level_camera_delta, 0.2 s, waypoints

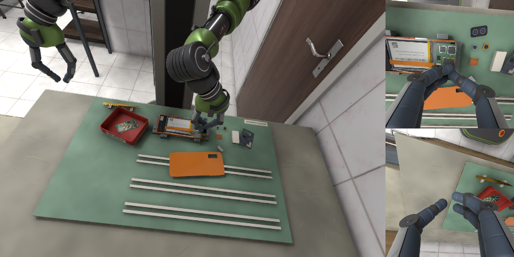R -336 407 433, 7 97 -25, 97 0 26, 8, tips 0 -13 145, 12 12 147, -12 12 147. L 99 472 340, 2 100 3, 99 -2 -11, 0, tips 0 5 144, 12 -2 144, -12 -10 148. Base. Camera 1388, 10 82 57, 99 -13 0

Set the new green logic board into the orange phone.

R500500500t500500500i500500500m500500500 L500509500t500489495i500505498m500514494 B500500500
